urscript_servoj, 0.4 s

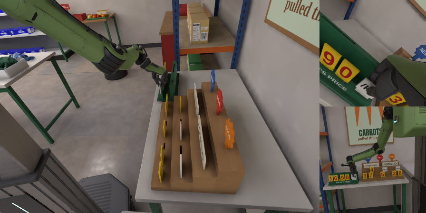R joints 2 39 69 -82 96, 340 -574 892, -9 -3 -100, -22 -97 5, 0, tips 16 38 124, 24 54 125, 7 53 125, -10 43 55. Torso joints 894. Base. Camera -462 -496 1387, 77 -5 -63, -15 -98 -10
servoj([0.0314, 0.6778, 1.2111, -1.4395, 1.6771])
rq_move(254)
set_thumb([0.016, 0.038, 0.124])
set_index([0.024, 0.054, 0.125])
set_middle([0.007, 0.053, 0.125])
set_ring([-0.010, 0.043, 0.055])
set_torso([0.894])
set_base([0.000, 0.000, 0.0000])

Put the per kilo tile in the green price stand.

servoj([0.0351, 0.6711, 1.1854, -1.4144, 1.6768])
set_thumb([0.016, 0.044, 0.122])
set_index([0.023, 0.052, 0.124])
set_middle([0.006, 0.050, 0.123])
set_base([0.000, 0.000, 0.0001])
